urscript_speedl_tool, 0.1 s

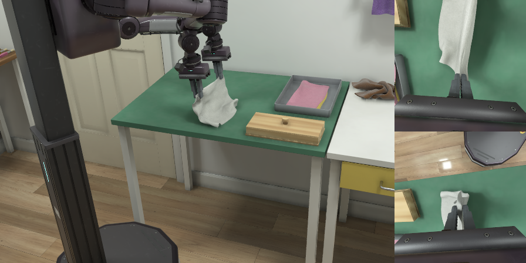R -48 737 1604, 10 99 -5, -89 11 43, 11. L 41 737 1777, 10 99 -5, -90 11 43, 2. Base. Camera 862, -3 49 87, 100 7 0

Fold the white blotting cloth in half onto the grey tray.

speedl(in_tool([-0.001, -0.085, -0.060, 0.11, 0.00, -0.04]), a=5) # right
rq_move(242) # right
speedl(in_tool([-0.004, -0.073, -0.060, 0.11, -0.03, 0.00]), a=5) # left
rq_move(255) # left
set_base([0.000, 0.000, 0.00])
